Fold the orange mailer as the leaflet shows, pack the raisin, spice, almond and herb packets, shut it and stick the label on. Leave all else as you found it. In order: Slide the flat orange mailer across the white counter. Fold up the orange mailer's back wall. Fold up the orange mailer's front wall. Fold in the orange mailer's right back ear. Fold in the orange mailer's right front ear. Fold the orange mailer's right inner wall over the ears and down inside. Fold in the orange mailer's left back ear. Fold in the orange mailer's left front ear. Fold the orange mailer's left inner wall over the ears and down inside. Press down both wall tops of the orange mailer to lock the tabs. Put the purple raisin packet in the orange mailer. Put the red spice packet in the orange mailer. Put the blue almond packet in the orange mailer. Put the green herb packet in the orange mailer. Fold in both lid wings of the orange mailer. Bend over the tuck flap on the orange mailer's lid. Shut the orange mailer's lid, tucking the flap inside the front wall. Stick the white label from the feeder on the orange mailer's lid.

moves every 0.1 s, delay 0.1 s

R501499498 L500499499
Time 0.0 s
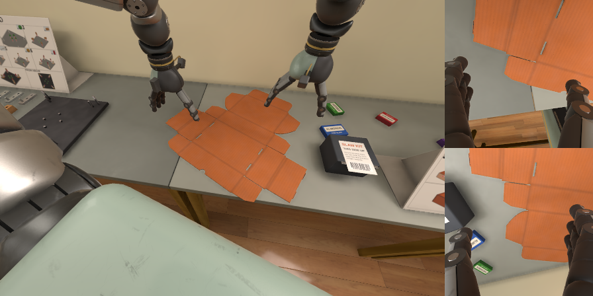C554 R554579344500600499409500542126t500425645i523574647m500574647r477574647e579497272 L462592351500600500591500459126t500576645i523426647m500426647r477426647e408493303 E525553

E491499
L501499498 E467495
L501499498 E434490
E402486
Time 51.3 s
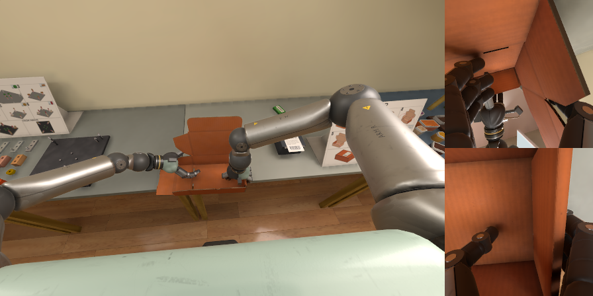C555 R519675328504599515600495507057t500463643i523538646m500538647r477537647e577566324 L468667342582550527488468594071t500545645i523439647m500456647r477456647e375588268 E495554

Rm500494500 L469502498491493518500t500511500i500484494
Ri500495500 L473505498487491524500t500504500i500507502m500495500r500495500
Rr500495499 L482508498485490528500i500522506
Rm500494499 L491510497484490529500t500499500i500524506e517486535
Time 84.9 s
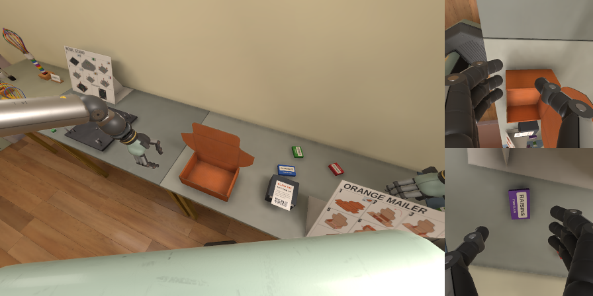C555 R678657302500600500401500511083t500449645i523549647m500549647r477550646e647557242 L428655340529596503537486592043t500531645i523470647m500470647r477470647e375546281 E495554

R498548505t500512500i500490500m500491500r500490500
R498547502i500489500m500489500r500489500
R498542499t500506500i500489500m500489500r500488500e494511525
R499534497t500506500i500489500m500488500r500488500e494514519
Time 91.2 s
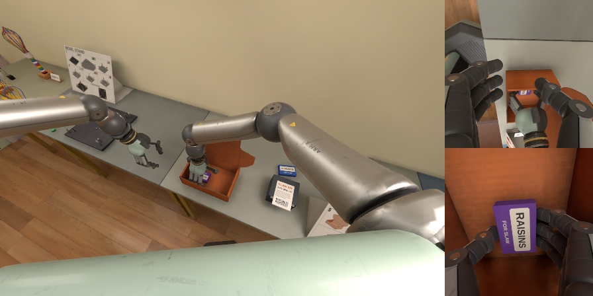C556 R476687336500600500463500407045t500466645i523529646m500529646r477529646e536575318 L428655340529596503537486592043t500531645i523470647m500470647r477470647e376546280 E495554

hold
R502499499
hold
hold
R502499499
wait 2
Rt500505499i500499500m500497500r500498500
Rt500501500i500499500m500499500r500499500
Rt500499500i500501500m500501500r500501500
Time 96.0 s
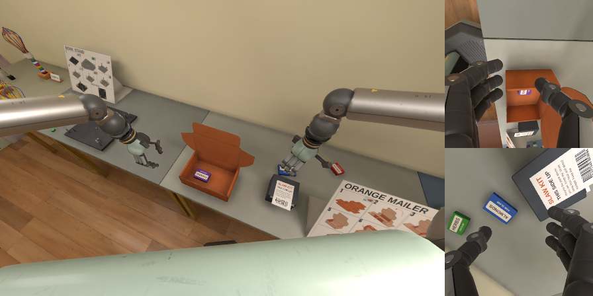C555 R580650334500600500420500440075t500453645i523546646m500546647r477546647e630547291 L428654340529596503537486592043t500531645i523470647m500470647r477470647e375546281 E495554

R557509527501513500500
R559512521501514499500
R558515514500514499500
R559519507500512500500
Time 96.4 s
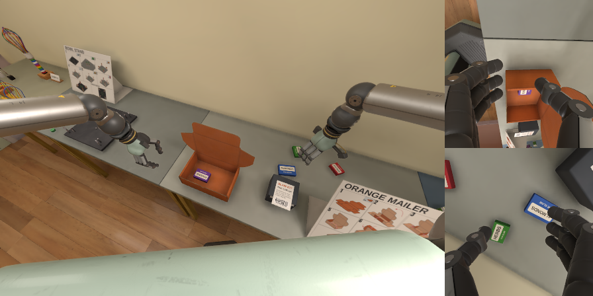C556 R604654347500600500409500458075t500453645i523546646m500546647r477546647e632550287 L428654340529596503537486592043t500531645i523470647m500470647r477470647e375546280 E495554

R559521500501510500500
R559522496501508499500e502508499
R558522494e498508501
R550519495e496509505
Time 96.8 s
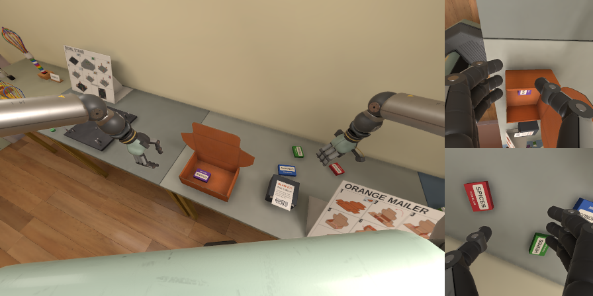C556 R631664349500600499404499473075t500453645i523546646m500546647r477546647e634554285 L428654340529596503537486592043t500531645i523470647m500470647r477470647e375546280 E495554

R542517494
R527510497
R511504498
hold
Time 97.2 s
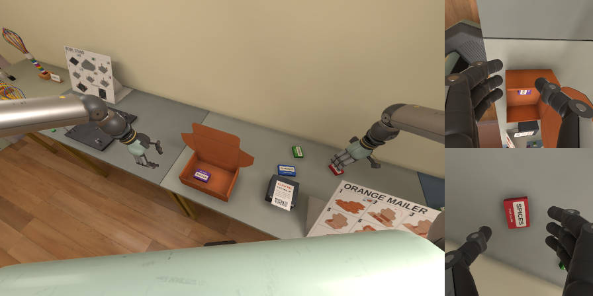C556 R649672347500600500404500473075t500453645i523546646m500546647r477546647e632558286 L428655340529596503537486592043t500531645i523470647m500470647r477470647e375546281 E495554

hold
hold
hold
R498499499
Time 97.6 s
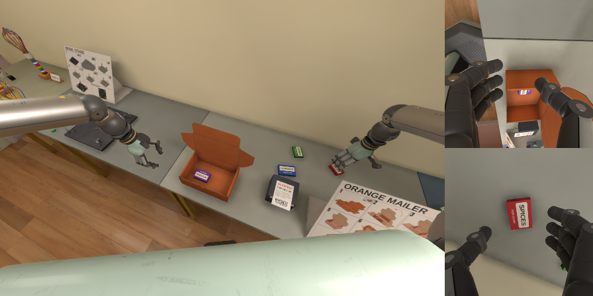C555 R650672347500600500404500473075t500453645i523546646m500546647r477546647e633559287 L428655340529596503537486592043t500531645i523470647m500470647r477470647e375546281 E495554

R497499499
hold
hold
hold
R498514501500498500500t500503500i500497500m500497500r500497500
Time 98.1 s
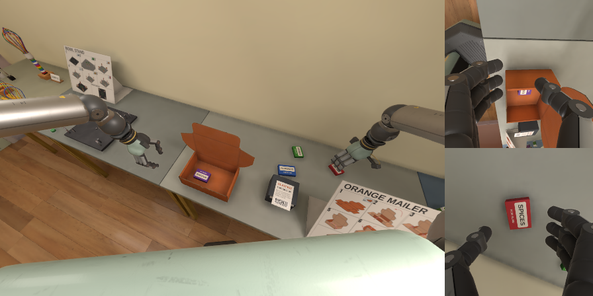C556 R649672347500600500404500473075t500453645i523546646m500546647r477546647e633559286 L428655340529596503537486592043t500531645i523470647m500470647r477470647e375546281 E495554

R498529503500496500500t500507500i500493500m500494500r500493500
R498532501500497500500t500510500i500490500m500490500r500490500e487525514
R499527500t500511500i500489500m500489500r500489500
R499517498t500512500i500489500m500489500r500489500
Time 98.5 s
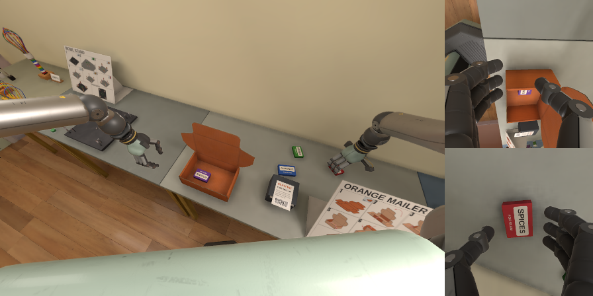C556 R649682349500600500405500470064t500458645i523540646m500540647r477540647e629565291 L428655340529596503537486592043t500531645i523470647m500470647r477470647e375546281 E495554

R498508498t500512500i500488500m500489500r500488500
R499502498t500502500i500499500m500498500r500499500
Rt500505499i500497500m500497500r500497500
R499499499t500508498i500497499m500496499r500496499
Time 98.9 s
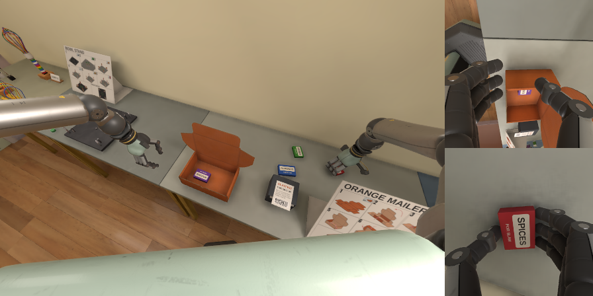C556 R649687349500600500405500470043t500468645i523529647m500529647r477529647e627569292 L428655340529596503537486592043t500531645i523470647m500470647r477470647e375546280 E495554

Rt500509498i500496499
Rt500509498i500495499m500494499r500495499
hold
Rr500495499
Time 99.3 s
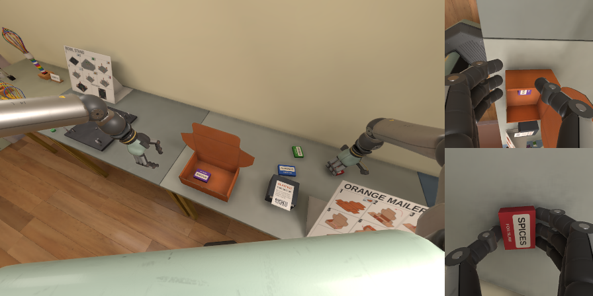C556 R649687348500600500405500470041t500470645i523528646m500528647r477528646e627569292 L428655340529596503537486592043t500531645i523470647m500470647r477470647e375546280 E495554

R499496499
R499480499
R495462499
R479456499
R460458499500499500500
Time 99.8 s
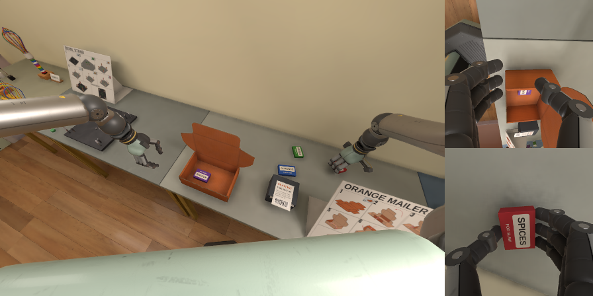C556 R647677348500600500405500470041t500470645i523528646m500528647r477528646e632561286 L428655340529596503537486592043t500531645i523470647m500470647r477470647e375546280 E495554

R450464500500495500500
R445469501500491499500
R443473501500488499500e497486505
R442475499500487500500
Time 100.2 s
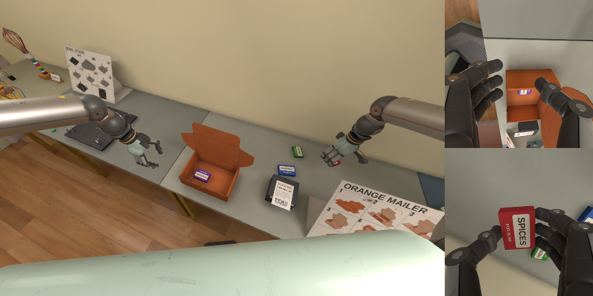C555 R628664349501600501407501463041t500470645i523528646m500528647r477528646e634556284 L428655340529596503537486592043t500531645i523470647m500470647r477470647e375546281 E495554

R441478493500487500500
R442481486500487500500
R443484481500487500500e493491510
R444487476500487500500e492491512
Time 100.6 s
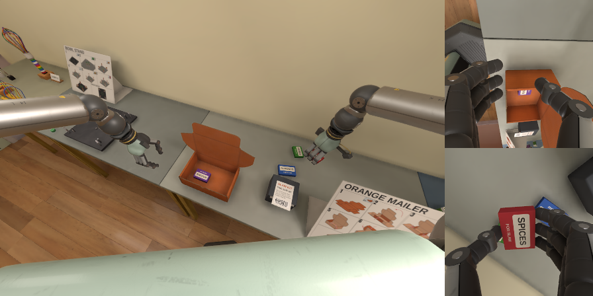C556 R603654346501600502416502445041t500470645i523528646m500528647r477528646e633552286 L428655340529596503537486592043t500531645i523470647m500470647r477470647e375546280 E495554

R445489471500487499500e490494514
R448492467500488500500e489498514
R451495463500488500500e490498514
R452497460500487500500e486498518
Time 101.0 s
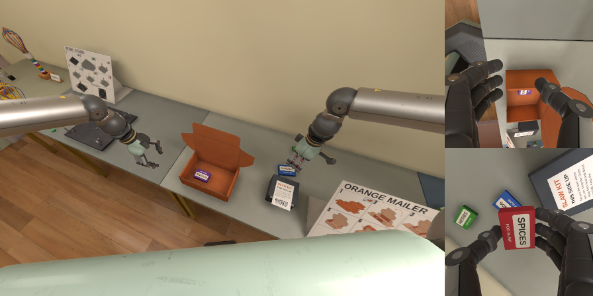C555 R579650334502600503429503430041t500470645i523528646m500528647r477528646e630549291 L428655340529596503537486592043t500531645i523470647m500470647r477470647e375546281 E495554

R452499460500487500500
R451500461500487500500
R447501465500487500500
R444502472500487500500e449501542
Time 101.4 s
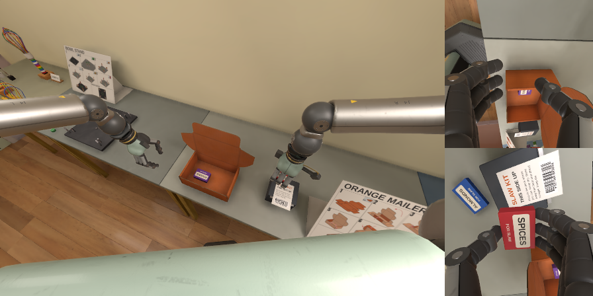C555 R558649317502600504444504417041t500470645i523528646m500528647r477528646e621549301 L428655340529596503537486592043t500531645i523470647m500470647r477470647e375546281 E495554

R441503482500488500500e437496543
R440504492500489500500e434497537
R441506504500493500500e432493529
R443507515e439494521
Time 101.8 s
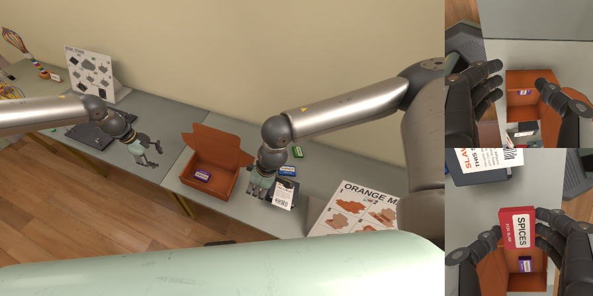C556 R533651308503600505460505408041t500470645i523528646m500528647r477528646e595548318 L428655340529596503537486592043t500531645i523470647m500470647r477470647e376546281 E495554

R447508524e448502514
R450512528
R455521529
R459530528
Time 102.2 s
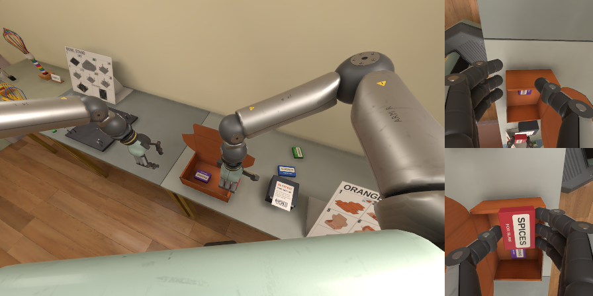C555 R509657318503600505462505408041t500470645i523528646m500528647r477528646e570550325 L428656340529596503537486592043t500531645i523470647m500470647r477470647e376547281 E495554

R474541521e473536499
R489549512e484539497
R499547506e491533496
R503537504e494523496
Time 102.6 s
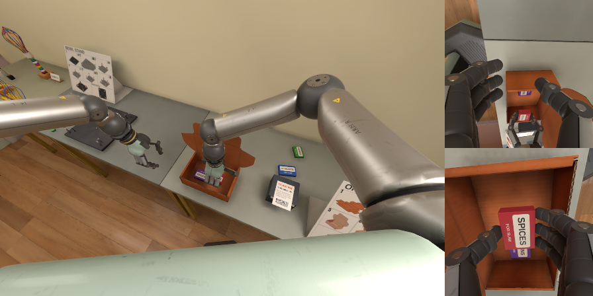C556 R496673327503600504462505408041t500470645i523528646m500528647r477528646e557562324 L428655340529596503537486592043t500531645i523470647m500470647r477470647e376546280 E495554

R504526501
R502516499
R501508499
R501503499
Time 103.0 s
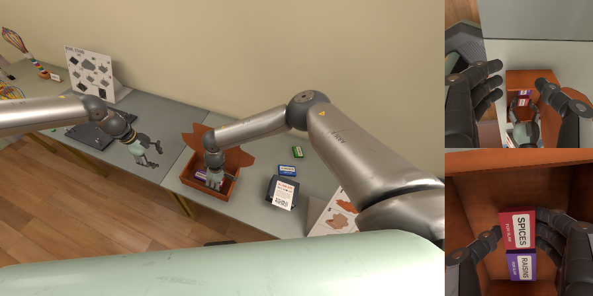C556 R496685328503600505462505408041t500470645i523528646m500528647r477528646e554570323 L428655340529596503537486592043t500531645i523470647m500470647r477470647e376546280 E495554

hold
R502500499
hold
hold
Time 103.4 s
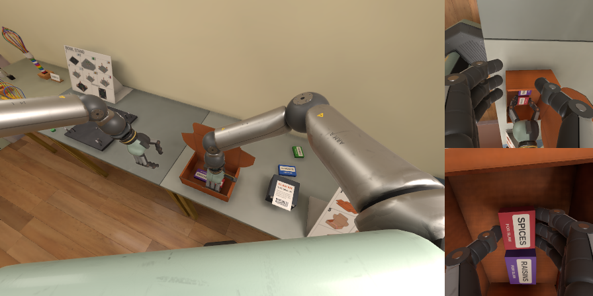C556 R496687328503600505462505408041t500470645i523528646m500528647r477528646e554571323 L428655340529596503537486592043t500531645i523470647m500470647r477470647e376546280 E495554

hold
hold
R502499499
R503499499
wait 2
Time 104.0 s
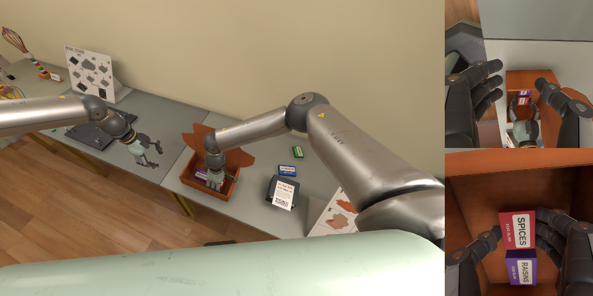C556 R497687328502600505462505408041t500470645i523528646m500528647r477528646e555571323 L428655340529596503537486592043t500531645i523470647m500470647r477470647e376546280 E495554

hold
Rt500505499i500498499m500497499r500497499
Rt500501500i500499500m500499500r500499500
Rt500499500i500501500m500501500r500501500
hold
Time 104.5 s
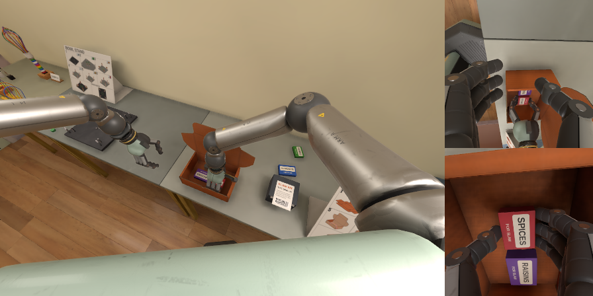C556 R497687328502600505462505408042t500469645i523529646m500528647r477528646e555571323 L428655340529596503537486592043t500531645i523470647m500470647r477470647e376546280 E495554

Rt500499500i500501500m500501500r500501500
Rt500499500i500502500m500502500r500502500
Rt500495500i500505500m500505500r500505500
Rt500492500i500508500m500509500r500508500
Rt500490500i500510500m500511500r500510500
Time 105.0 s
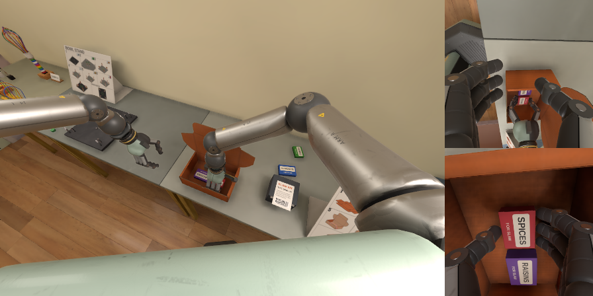C556 R497687328502600505462505408049t500466645i523532646m500532647r477532646e554571323 L428655340529596503537486592043t500531645i523470647m500470647r477470647e376546280 E495554

Rt500490500i500510500m500510500r500510500
hold
Rr500504500
hold
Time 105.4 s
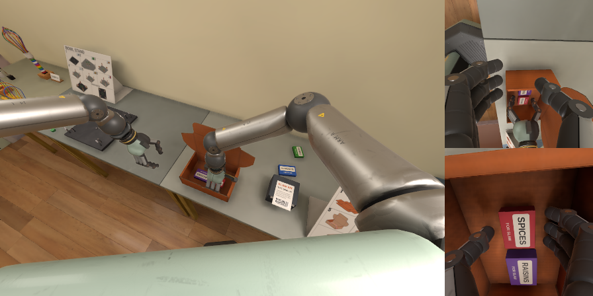C556 R497687328502600505462505408070t500455645i523543646m500543647r477543647e554571323 L428655340529596503537486592043t500531645i523470647m500470647r477470647e376546280 E495554

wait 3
R501498499
R501494499
R501482499
R500464497
R503450493
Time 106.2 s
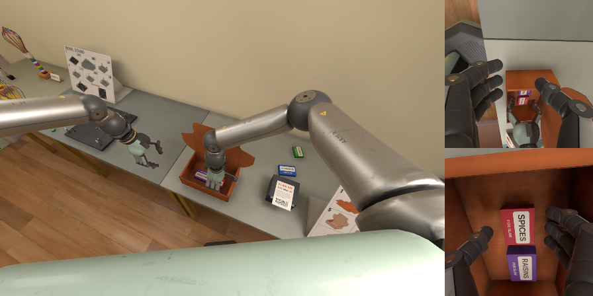C556 R497683328502600505462505408071t500455645i523543646m500543647r477543647e555569323 L428655340529596503537486592043t500531645i523470647m500470647r477470647e376546280 E495554

R509443489e516464504
R520447483e524464502 Le503499503
R534458476e535471499 Le503500503
R547470471499499500500e546480495
